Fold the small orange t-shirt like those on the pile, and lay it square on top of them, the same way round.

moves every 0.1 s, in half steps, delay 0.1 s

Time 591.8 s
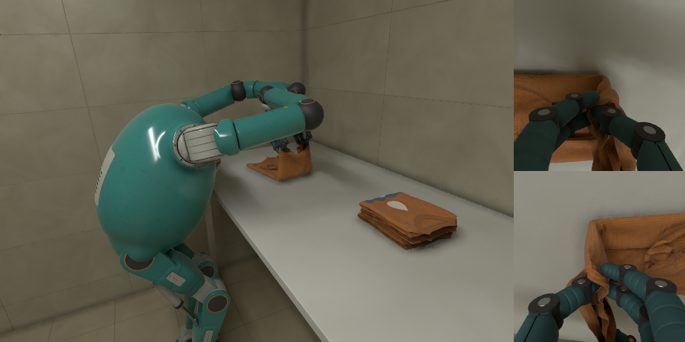C520 R524588553522597507447506584000t500495646i512509645m488508648e540540481 L552588572516599499553491416000t500498644i512492648m488487644e479531613

R472496539497502497500 L476496537496500500500
R473500536 L476500537496502500500
R473502534497500499500 L475502535496502500500
R475506534497500499500 L475506535496500500500
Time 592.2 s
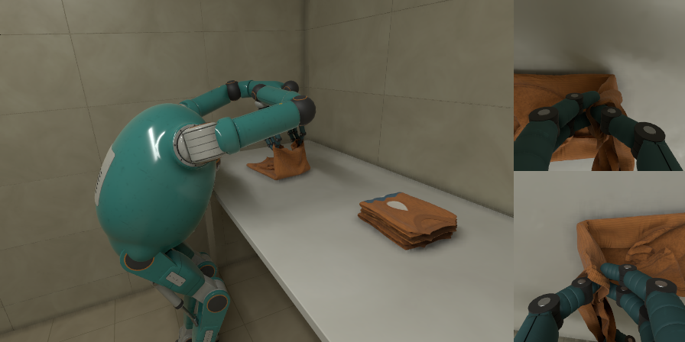C520 R518587561524597505447509585000t500495646i512509645m488508648e536538491 L547587581516599496552488416000t500498644i512492648m488487644e472531620

R475508534497500497500 L477508535495500498500
R476510533 L479512534
R476512531497502499500 L479514534496502500500e467504526
R477516530497502499500 L480514531496502500500e470502522
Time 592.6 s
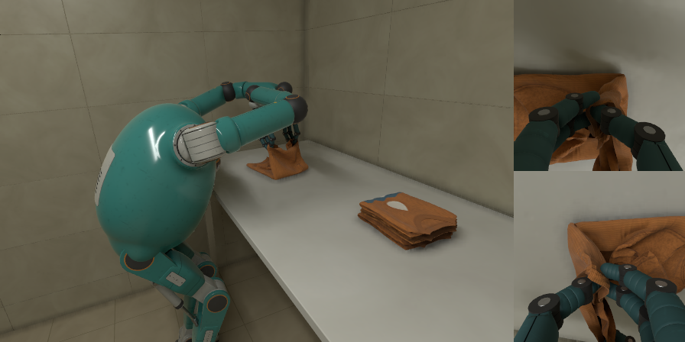C520 R513589569525597502448512584000t500495646i512509645m488508648e531538500 L542589588518598493552484416000t500498644i512492648m488487644e465533627

R477516528 L481516529496500500500
R479518528499500498500 L482518526496500500500
R482520524497500497500 L484518526496500500500
R483520524 L484520526496500500500
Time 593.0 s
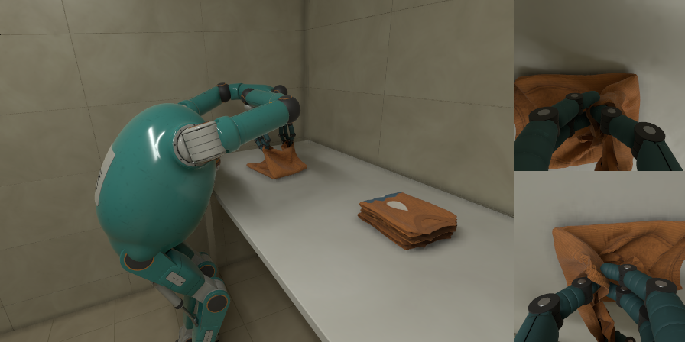C520 R508592575526596500449514585000t500495646i512509645m488508648e526540508 L538592595518598489551481416000t500498644i512492648m488487644e459534632

R485520523497500499500 L483522524497502499500
R486522520497502499500 L485522521497502499500
R486522518 L488522520496500500500
R487522516499500498500 L489522517496500500500
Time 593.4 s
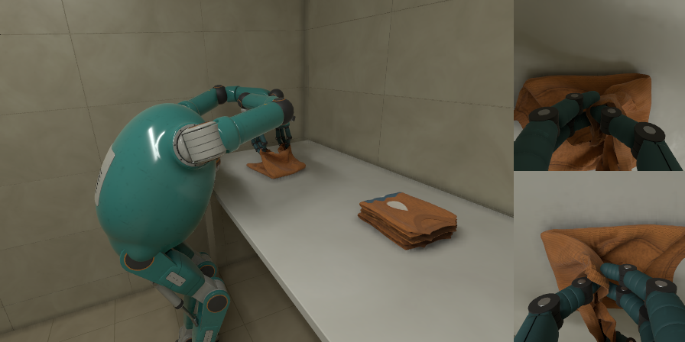C520 R505597580528596498449516585000t500495646i512509645m488508648e521542514 L534597600519597487550479416000t500498644i512492648m488487644e454537635

R489520515497500499500 L489520515497500499500
R491520514 L490520513497500499500
R490520513499500498500 L492520512497500499500
R493520509499500498500 L492520512497500499500
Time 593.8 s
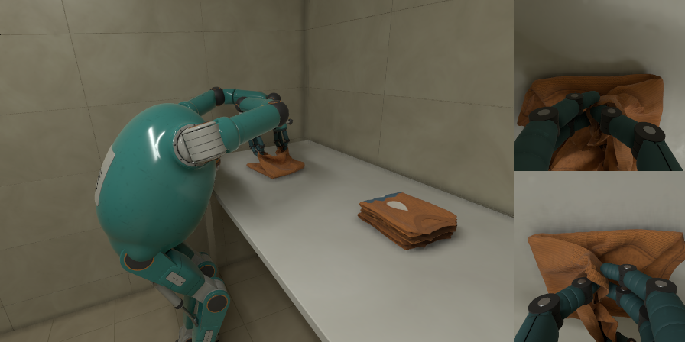C520 R502601583528596496450518585000t500495646i512509645m488508648e517545518 L532601603519597484550476417000t500498644i512492648m488487644e450539637

R493520509497500499500 L494518511497502499500
R495518509 L495518509497502499500
R495516509 L497516508497500499500
R496514506500502500500 L496516506
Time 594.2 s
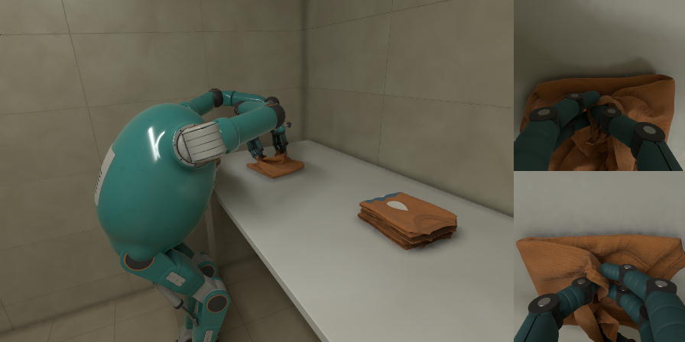C520 R501606585529595495450520584000t500495646i512509645m488508648e515547520 L531605605520596482549474417000t500498644i512492648m488487644e448541639

R496514506499502498500 L496512506
R497512503e492498507 L497510503497500499500
R497510503 L497510503
R499504503498500501500
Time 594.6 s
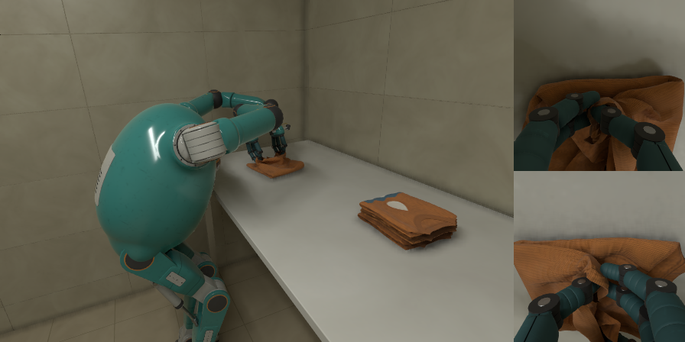C520 R500609586530595494451520585000t500495646i512509645m488508648e513548522 L530608606521596481549473417000t500498644i512492648m488487644e447542640

hold
R500500500500500500500
hold
hold
hold
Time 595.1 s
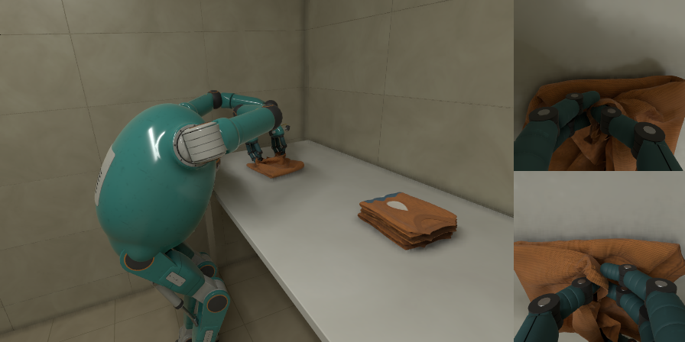C520 R500609587530595494451521585000t500495646i512509645m488508648e512548522 L530609607521596480549472417000t500498643i512492648m488487644e446543640

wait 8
R499498503 L499500503
R496498506 L496498506498500501500
R494498507 L495498509497500499500
R492498507499500498500 L495498509497500499500
R493498509 L495498509497500499500
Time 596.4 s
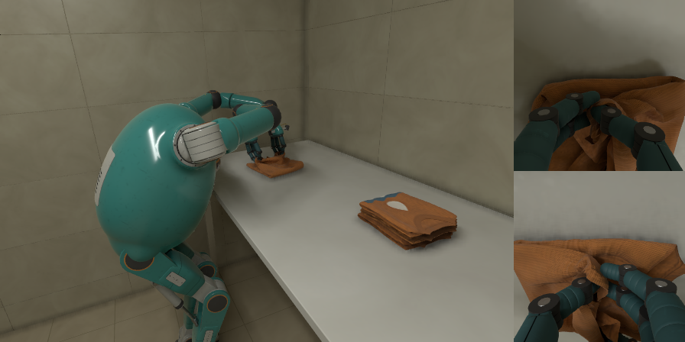C520 R499609588530595494451521585000t500495646i512509645m488508648e511548523 L529609608521595479549471418000t500498644i512492648m488487644e445543640

R493500509497500499500 L495500510497500499500
R493500509 L495500510497500499500
R491502510 L495502510497500499500
R493502509 L495504510497500499500
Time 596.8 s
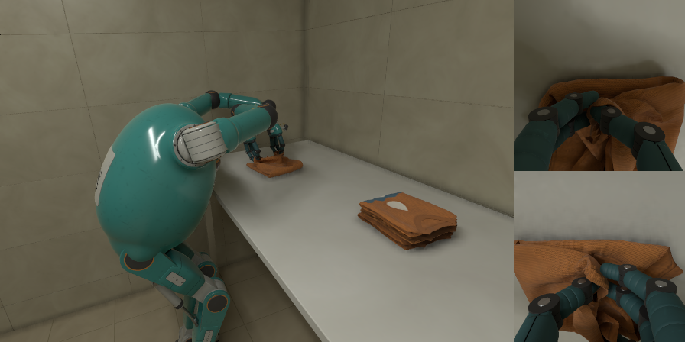C520 R497609590531595493451522584000t500495646i512509645m488508648e508548525 L528609610522595477549469418000t500498643i512492648m488487644e443543641

R495504509 L495504510497500499500
R495504509499500498500 L495504510497500499500
R493506509497500499500 L495506509497500499500
R495506509 L497506508
